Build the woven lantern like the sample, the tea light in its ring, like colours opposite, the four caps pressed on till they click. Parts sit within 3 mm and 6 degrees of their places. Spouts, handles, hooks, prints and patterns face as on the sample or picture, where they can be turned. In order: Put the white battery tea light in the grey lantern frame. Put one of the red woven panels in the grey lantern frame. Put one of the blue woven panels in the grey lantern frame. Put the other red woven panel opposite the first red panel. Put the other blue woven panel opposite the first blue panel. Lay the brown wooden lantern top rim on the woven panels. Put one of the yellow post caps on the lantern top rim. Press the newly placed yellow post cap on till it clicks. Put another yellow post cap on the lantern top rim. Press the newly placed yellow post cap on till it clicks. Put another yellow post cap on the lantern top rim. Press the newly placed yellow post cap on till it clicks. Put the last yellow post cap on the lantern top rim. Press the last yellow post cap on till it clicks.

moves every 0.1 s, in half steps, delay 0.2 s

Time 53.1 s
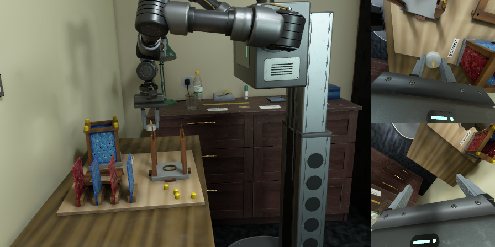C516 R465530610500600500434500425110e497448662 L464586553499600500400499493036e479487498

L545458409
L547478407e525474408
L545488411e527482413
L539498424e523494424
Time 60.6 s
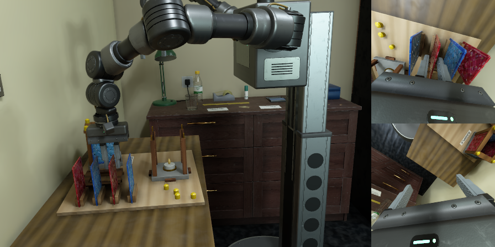C516 R465529609500600500434500425110e497448662 L442598478502600500400502493022e489499453

hold
hold
hold
hold
L500488500
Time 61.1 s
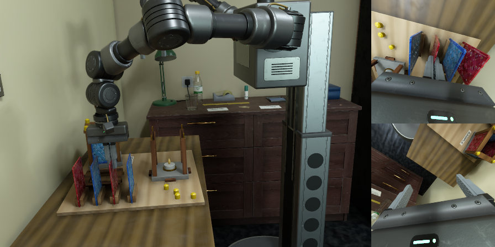C516 R465529609500600500434500425110e497448662 L442598478502600500400502493002e489499453

L500474500
L500448500
L502426502
L507408507
L517400512e521432492
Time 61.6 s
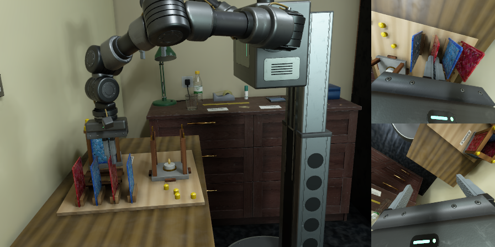C516 R465530609500600500434500425110e497448662 L442593478502600500400502493002e490495453

L528400521500500500500e523432493
L539404531e525436493
L550418540e527436495
L559430549500500500500e528436499
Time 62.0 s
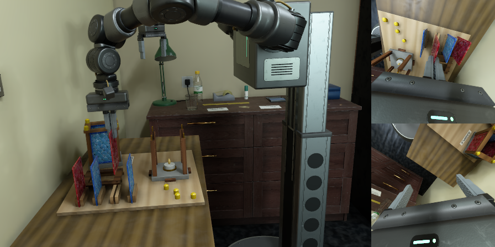C516 R465529609500600500434500425110e497448662 L446570481501600500400501493002e495479450

L570442557e524446503
L575454561e520460500
L577466566e514470504
L581476566502500500500e507476509
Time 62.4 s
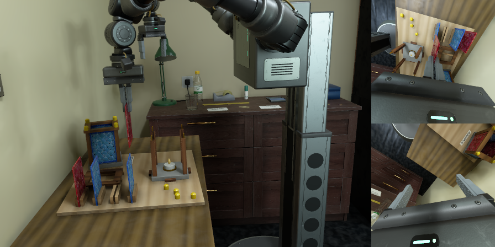C516 R465530609500600500434500425110e497448662 L457557490501600499400500493002e500470450

L583484568
L582490570
L581498568
L577502566
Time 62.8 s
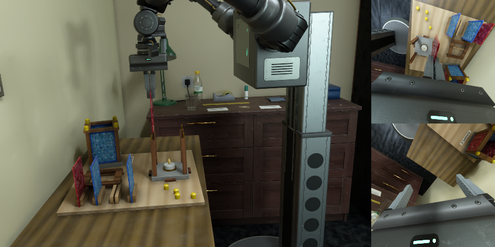C516 R465529609500600500434500425110e497447662 L474551503500600500400500493002e502464452

L566508556
L553514545e485492541
L533522528500498500500
L514526514
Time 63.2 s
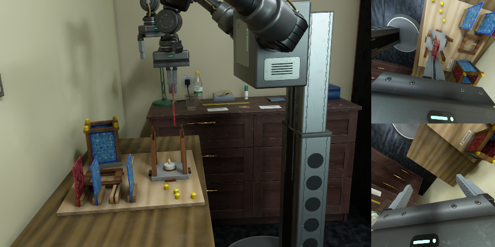C516 R465530610500600500434500425110e497447662 L489551516500600500400500493002e498461459

L503522504
L500514500
hold
L502502500
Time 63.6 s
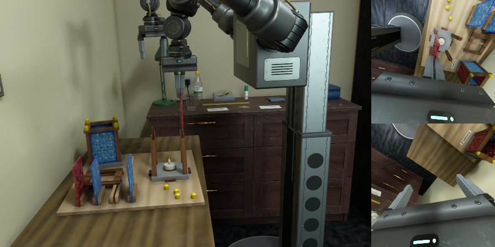C516 R465529610500600500434500425110e497448662 L494556520500600500400500492002e496463464

hold
hold
L500512500500502500500
L500522500
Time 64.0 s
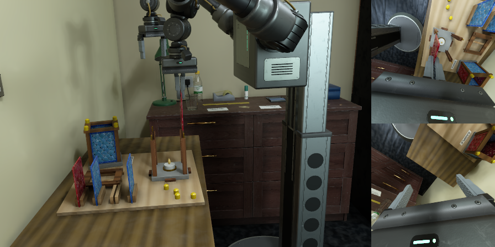C516 R465529609500600500434500425110e497448662 L494557520500600500400500492002e495463464

L500526500500502500500
L500526500
L500526500
L500526500
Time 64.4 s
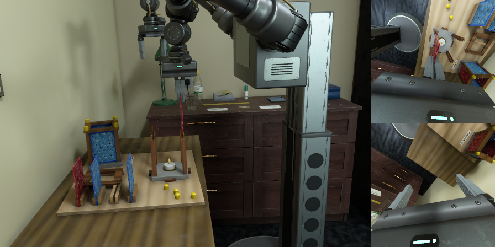C516 R465530609500600500434500425110e497448662 L494561520500600500400500493002e493466464

L500538500
L500554500
L500570500
L500576500
